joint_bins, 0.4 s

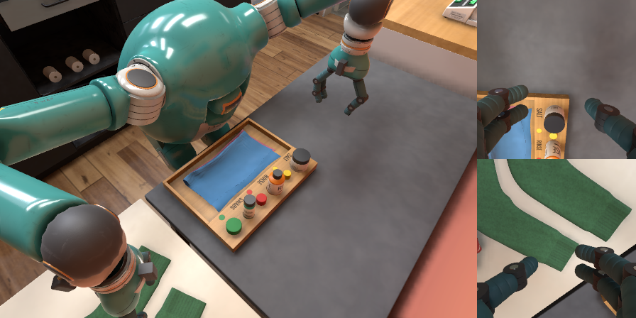R joints 107 117 -64 104 109 -97 -124, 422 -484 141, 0 -1 -100, -78 62 -1, 38, tips 0 -28 145, 12 27 146, -12 27 146. L joints 150 69 -87 116 -59 90 77, 419 112 180, 0 0 -100, 100 -2 0, 59, tips 0 39 145, 12 -37 146, -12 -38 146. Torso joints 294. Base. Camera 613 -461 654, -41 46 -79, 74 68 1

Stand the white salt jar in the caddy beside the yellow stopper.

done
